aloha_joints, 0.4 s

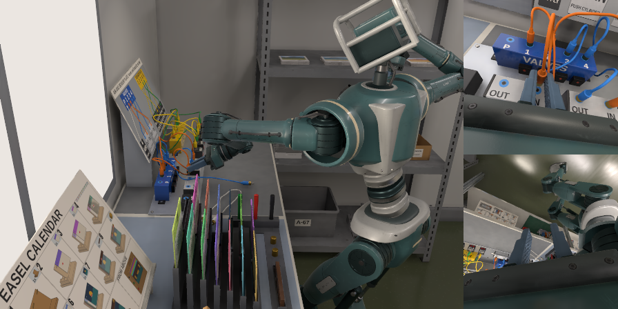R joints 75 110 -29 132 142 -107 -48, 188 -329 351, 3 28 -96, -100 3 -3, 32. L joints 86 29 -117 95 30 -96 -54, 570 260 86, 61 65 -46, 72 -69 -2, 14. Torso joints 378. Base. Camera -564 1226 807, 63 -66 -41, -71 -70 2
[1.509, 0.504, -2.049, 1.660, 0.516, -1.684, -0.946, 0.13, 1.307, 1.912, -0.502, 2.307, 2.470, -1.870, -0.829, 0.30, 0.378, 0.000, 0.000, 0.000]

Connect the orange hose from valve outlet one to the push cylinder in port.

[1.492, 0.496, -2.046, 1.651, 0.515, -1.677, -0.935, 0.06, 1.307, 1.911, -0.502, 2.308, 2.470, -1.870, -0.829, 0.30, 0.378, 0.000, 0.000, 0.000]
